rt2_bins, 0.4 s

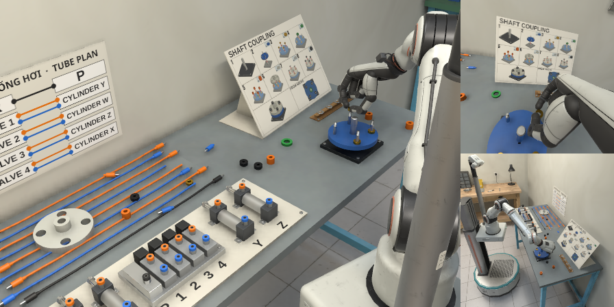R 653 -351 96, 3 38 -93, 100 -7 0, 4, tips 26 48 155, 26 82 157, 9 64 89, -14 61 79, -31 60 72. Base. Camera -376 625 880, 73 -39 -56, -50 -87 -4

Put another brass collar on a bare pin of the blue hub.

0 127 131 128 128 128 128 255 128 128 128 128 128 128 128 128 128 128 128 128 128 128 128 128 128 128
